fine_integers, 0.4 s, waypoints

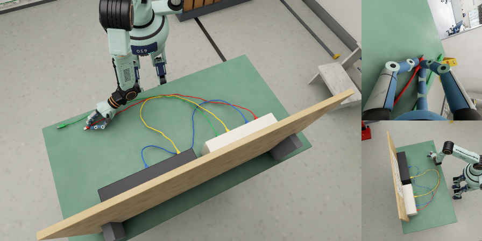R 466 -324 18, 31 -82 -47, -73 -53 44, 7, tips 0 -15 147, 4 2 145, -12 9 147. Base. Camera 972 -43 1018, -40 13 -91, 22 97 4
46564,-32431,1814,20539,-7307,8448,692,0,-1528,14661,393,230,14527,-1171,863,14702,0,0,0

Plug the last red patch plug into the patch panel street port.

46633,-32473,4374,20536,-7305,8447,0,0,-1150,14531,247,131,14426,-678,396,14436,-2,-2,0
